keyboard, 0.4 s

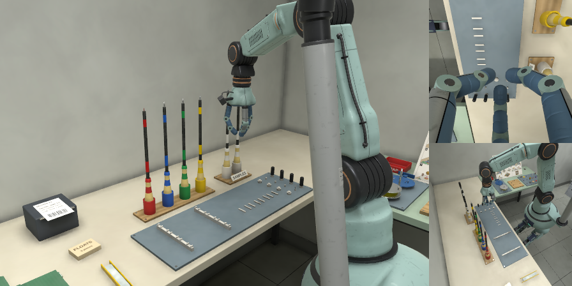R 87 355 1143, -1 100 -3, -25 3 97, 16, tips 0 -16 147, 13 8 146, -14 8 147. Base. Camera 603, 0 33 94, 100 -1 0

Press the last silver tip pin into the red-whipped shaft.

> d83 f63 w22 e16
